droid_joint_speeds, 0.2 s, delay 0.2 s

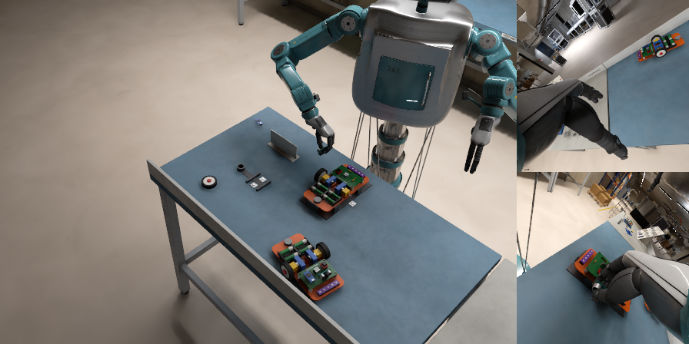R joints 14 54 -28 117 73 -60 -33, 364 -215 116, 2 4 -100, 40 91 4, 7, tips 15 36 124, 23 58 125, 5 58 125. L joints 47 45 -21 122 46 -105 38, 467 280 327, 0 0 -100, -100 0 0, 96, tips 15 12 123, 21 -106 124, 4 -106 125. Torso joints 430. Base. Camera 1804 127 1389, -66 -28 -69, -39 92 0

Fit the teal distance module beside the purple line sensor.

[-0.14, -0.28, 0.01, 0.29, -0.96, -0.16, 1.08, 1.00, 0.000, 0.000, 0.000, 0.000, 0.000, 0.000, 0.000, 0.000, 0.000, 0.00, 0.00, 0.00, 0.00, 0.00, 0.00, 0.00, 0.00, 0.000, 0.000, 0.000, 0.000, 0.000, 0.000, 0.000, 0.000, 0.000, 0.000, 0.000, 0.000, 0.00]
